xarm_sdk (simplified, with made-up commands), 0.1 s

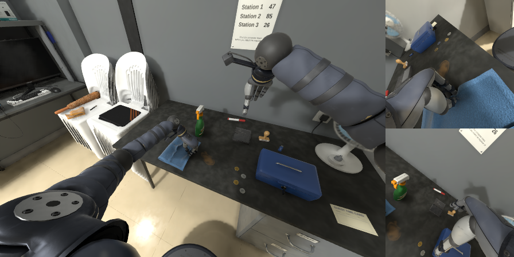R 609 21 380, 0 0 -100, 100 0 0, 96, tips 15 -12 123, 21 106 124, 4 106 125, -13 107 122, -28 104 102. L 564 243 15, 0 0 -100, -3 100 0, 1, tips 13 -32 123, 24 -47 125, 6 -48 124, -10 -40 63, -21 -39 56. Camera 126 34 637, 69 31 -66, 41 -91 0
right.set_servo_cartesian([609.4, 20.7, 380.4, 180.0, 0.0, 90.0])
right.set_gripper_position(850)
right.move_thumb(14.9, -12.0, 123.1)
right.move_index(21.1, 105.6, 124.2)
right.move_middle(3.9, 106.3, 125.3)
right.move_ring(-12.6, 106.7, 121.6)
right.move_little(-28.2, 104.3, 102.2)
left.set_servo_cartesian([564.1, 242.5, 15.0, 179.8, 0.2, -178.2])
left.set_gripper_position(9)
left.move_thumb(13.2, -31.7, 123.5)
left.move_index(24.4, -47.3, 124.7)
left.move_middle(5.8, -48.2, 124.2)
left.move_ring(-9.5, -40.4, 62.9)
left.move_little(-20.8, -39.2, 56.5)

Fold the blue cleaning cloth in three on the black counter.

right.set_servo_cartesian([610.2, 21.0, 379.9, 180.0, 0.0, 90.0])
left.set_servo_cartesian([563.2, 242.0, 11.8, 180.5, -0.1, -178.7])
left.set_gripper_position(0)
left.move_thumb(17.2, -49.9, 117.4)
left.move_index(21.0, -38.8, 121.0)
left.move_middle(4.8, -39.8, 120.3)
left.move_ring(-9.6, -40.4, 60.4)
left.move_little(-20.8, -39.2, 54.5)
